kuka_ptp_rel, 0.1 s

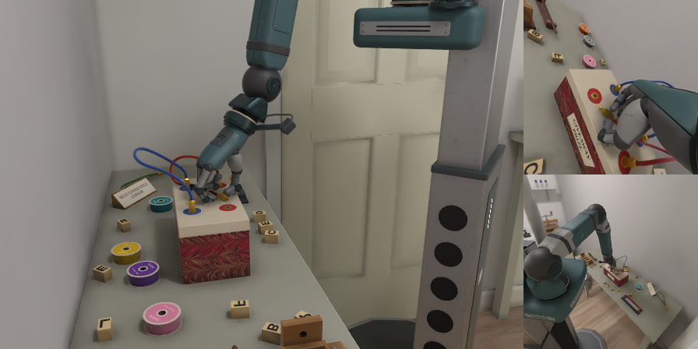R joints -69 67 99 -24 -6, 248 528 907, 7 -2 -100, 27 96 0, 10, tips 18 29 106, 18 64 108, 6 44 74. Torso joints 870. Base. Camera -278 1175 1241, 52 -79 -32, -84 -55 -2

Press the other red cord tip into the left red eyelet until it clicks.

PTP_REL {A1 -0.05, A2 -0.09, A3 0.08, A4 0.00, A5 0.03}
GRIP(8.8)
SET_thumb({thumb_x 0.0, thumb_y 2.6, thumb_z 0.0})
SET_index({index_x 0.1, index_y -2.6, index_z -0.2})
